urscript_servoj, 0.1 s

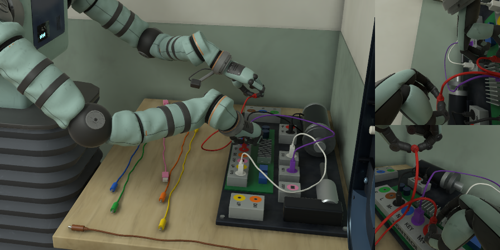R joints 46 13 -37 65 61 -54 43, 566 32 895, -13 50 -86, 96 26 1, 1, tips 18 29 91, 15 48 92, 5 38 53. L joints 43 30 -43 99 22 -75 38, 588 117 998, 53 32 -78, -76 58 -28, 3, tips 15 -27 91, 15 -47 93, 6 -38 52. Torso joints 332. Base. Camera 615 -1199 1484, -15 90 -40, 99 16 1
servoj([0.8034, 0.2234, -0.6396, 1.1299, 1.0677, -0.9363, 0.7565]) # right
rq_move(251) # right
set_thumb([0.018, 0.029, 0.091]) # right
set_index([0.015, 0.048, 0.092]) # right
set_middle([0.005, 0.038, 0.053]) # right
servoj([0.7438, 0.5311, -0.7432, 1.7300, 0.3832, -1.3016, 0.6664]) # left
rq_move(245) # left
set_thumb([0.015, -0.027, 0.091]) # left
set_index([0.015, -0.047, 0.093]) # left
set_middle([0.006, -0.038, 0.052]) # left
set_torso([0.332])
set_base([0.000, 0.000, 0.0000])

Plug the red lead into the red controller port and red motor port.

servoj([0.8012, 0.2170, -0.6414, 1.1091, 1.0685, -0.9168, 0.7343]) # right
rq_move(255) # right
set_thumb([0.020, 0.057, 0.069]) # right
set_index([0.022, 0.021, 0.067]) # right
servoj([0.7462, 0.5306, -0.7435, 1.7242, 0.3836, -1.2973, 0.6650]) # left
rq_move(255) # left
set_thumb([0.018, -0.047, 0.079]) # left
set_index([0.020, -0.029, 0.079]) # left
set_base([0.000, 0.000, -0.0001])
